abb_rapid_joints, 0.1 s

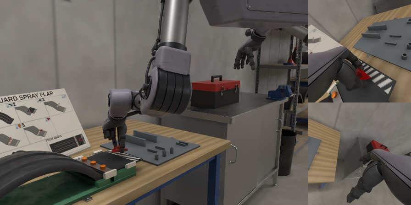R joints 8 51 127 -137 87 -152, 428 -294 359, 0 0 -100, 100 0 0, 96, tips 15 -12 123, 26 105 124, 5 106 125, -16 106 122, -40 102 103. L joints -28 14 111 10 -46 11, 325 325 73, 0 -7 -100, -100 -6 0, 37, tips 14 -14 124, 21 -59 127, 5 -74 125, -12 -42 58, -28 -39 53. Torso joints 677. Base. Camera -655 536 409, 93 -33 -17, -33 -94 0
T_ROB_R: MoveAbsJ [8.3,51.3,127.5,-136.8,87.3,-151.6], vmax, fine, tool0;
T_ROB_R: g_MoveTo 96.0;
T_ROB_R: Set_thumb [15.0,-12.0,123.1];
T_ROB_R: Set_index [25.9,105.4,124.4];
T_ROB_R: Set_middle [5.0,106.3,125.3];
T_ROB_R: Set_ring [-16.1,106.2,121.7];
T_ROB_R: Set_little [-39.7,102.0,103.2];
T_ROB_L: MoveAbsJ [-27.7,13.6,111.0,9.6,-45.7,10.5], vmax, fine, tool0;
T_ROB_L: g_MoveTo 37.3;
T_ROB_L: Set_thumb [13.5,-14.1,124.4];
T_ROB_L: Set_index [21.4,-58.8,126.7];
T_ROB_L: Set_middle [5.0,-73.9,125.4];
T_ROB_L: Set_ring [-11.6,-41.9,58.2];
T_ROB_L: Set_little [-27.5,-39.3,52.6];
Set_torso [677.1];
Set_base [0.0,0.0,0.0];

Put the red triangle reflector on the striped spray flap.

T_ROB_R: MoveAbsJ [8.3,51.7,127.4,-136.5,87.0,-151.6], vmax, fine, tool0;
T_ROB_L: MoveAbsJ [-27.6,13.2,111.0,9.4,-45.8,10.3], vmax, fine, tool0;
T_ROB_L: g_MoveTo 21.9;
T_ROB_L: Set_thumb [15.6,-23.5,123.5];
T_ROB_L: Set_index [20.4,-51.4,124.4];
T_ROB_L: Set_middle [5.0,-69.9,124.4];
T_ROB_L: Set_ring [-11.5,-41.9,58.1];
T_ROB_L: Set_little [-27.1,-38.6,53.4];
Set_base [-6.8,26.8,0.0];
